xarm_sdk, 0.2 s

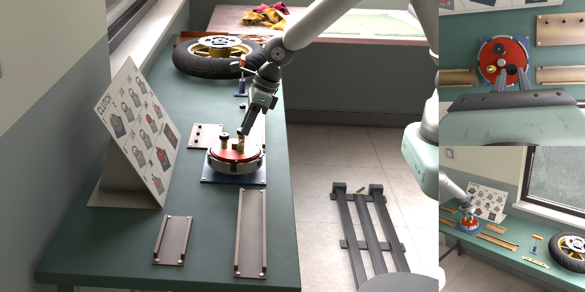R 591 77 112, 34 1 -94, 4 -100 0, 24. Base. Camera 586 1380 700, 5 -90 -44, -100 -6 2
arm.set_servo_cartesian([591.0, 77.2, 112.1, -179.9, -19.8, 2.3])
arm.set_gripper_position(185)
base.move(0.0, 0.0, 0.0)

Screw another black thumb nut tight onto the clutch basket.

arm.set_servo_cartesian([591.0, 76.3, 112.1, -179.9, -19.8, 2.3])
arm.set_gripper_position(301)
base.move(0.0, 0.2, 0.0)
